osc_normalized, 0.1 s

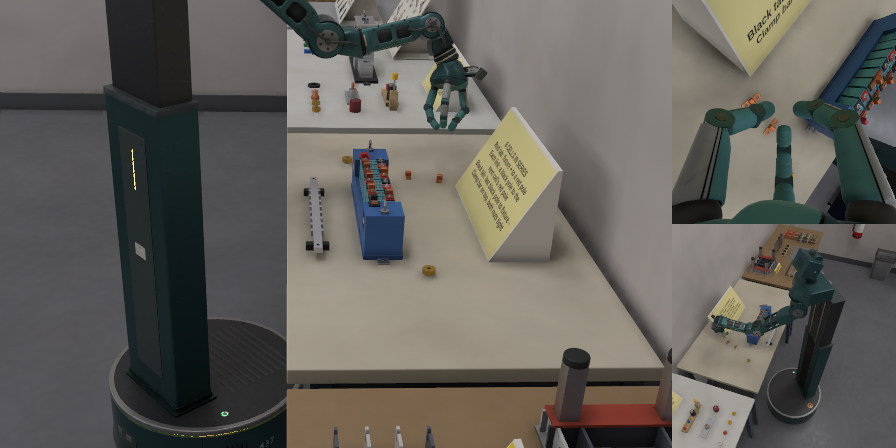R 485 -358 152, -42 -31 -85, -86 44 26, 25, tips 0 -21 153, 18 10 153, -18 10 152. Base. Camera -1078 -1662 856, 61 66 -44, 74 -67 3

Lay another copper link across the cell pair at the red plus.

[0.001, 0.000, -0.074, 0.000, 0.000, 0.000, 0.66, 0.000, 0.000, 0.000, 0.000, 0.000, 0.000, 0.000, 0.000, 0.000, 0.000, 0.000, 0.000]
